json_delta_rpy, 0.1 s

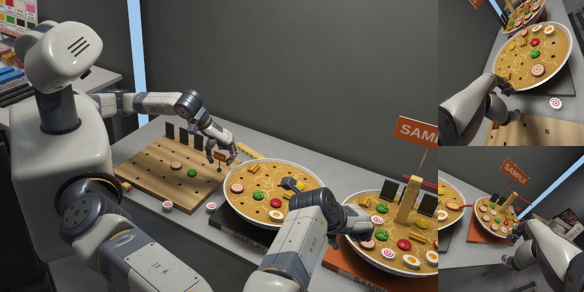R 580 -329 228, 21 2 -98, 97 9 21, 35, tips 15 22 125, 24 71 125, 7 71 125, -10 40 66, -22 39 60. L 504 170 130, -1 0 -100, -90 43 1, 39, tips 15 -20 124, 23 -73 125, 7 -73 125, -10 -40 66, -21 -39 59. Base. Camera 44 -757 888, 36 74 -56, 91 -42 3

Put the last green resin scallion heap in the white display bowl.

{"left": {"position": {"x": -8.9, "y": 19.7, "z": -8.2}, "rotation": {"roll": -0.1, "pitch": -0.1, "yaw": 2.1}}}
